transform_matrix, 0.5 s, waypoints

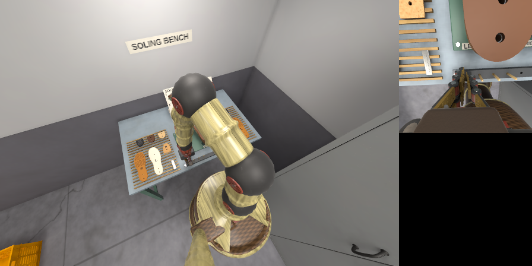R 375 96 40, 0 -1 -100, -1 -100 1, 5. Base. Camera 39 165 955, 48 -22 -85, -41 -91 0
matrix: 1.000 -0.009 0.003 0.375 -0.009 -1.000 -0.008 0.096 0.003 0.008 -1.000 0.040; gripper: 0.005
base: 0.000 0.000 0.000

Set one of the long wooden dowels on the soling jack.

matrix: 1.000 -0.009 0.001 0.402 -0.009 -1.000 -0.004 0.087 0.002 0.004 -1.000 0.179; gripper: 0.000
